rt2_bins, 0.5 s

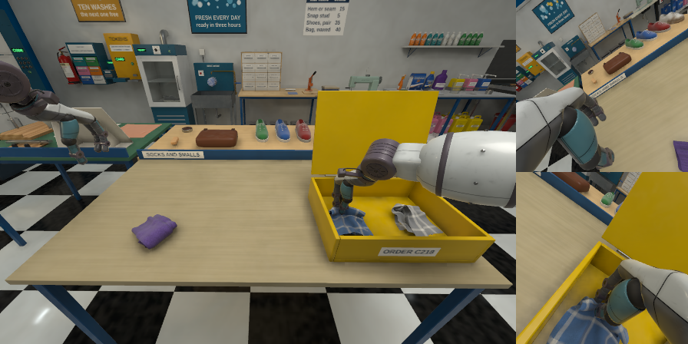R 775 -299 46, -15 0 -99, 99 1 -15, 0, tips 23 47 154, 35 64 155, 8 60 154. L 799 519 254, 0 1 -100, -100 0 0, 60, tips 21 -18 153, 34 -98 155, 9 -98 155. Base. Head 0 32. Camera 246 0 520, 85 0 -52, 0 -100 0

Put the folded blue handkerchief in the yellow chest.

0 135 129 124 128 132 128 196 126 97 135 130 153 132 129 156 133 128 128 128 128 128 128 127 128 128 128 128 128 128 128 128 128 128 128 128 128 128
